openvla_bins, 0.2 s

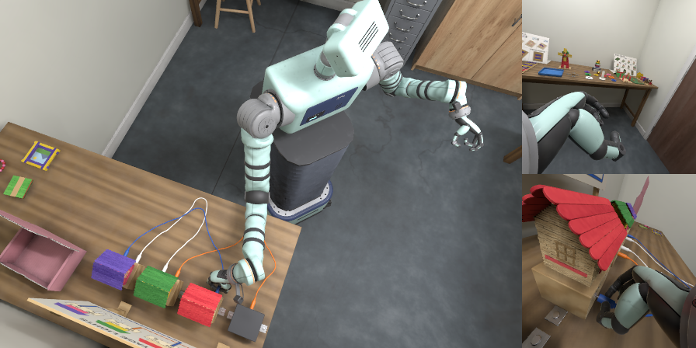R -147 389 1111, -14 74 66, -92 -35 20, 3, tips 13 26 90, 15 46 93, 5 37 53. L 697 -82 1130, -27 95 18, -95 -29 11, 17, tips 14 -19 90, 14 -60 92, 5 -37 63. Base. Camera 1210, 0 -38 -92

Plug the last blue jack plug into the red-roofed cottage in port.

128 128 128 128 128 128 18 128 127 128 128 130 128 128 128 128 128 128 128 128 128 128 55 128 128 128 128 128 128 128 128 128 128 128 128
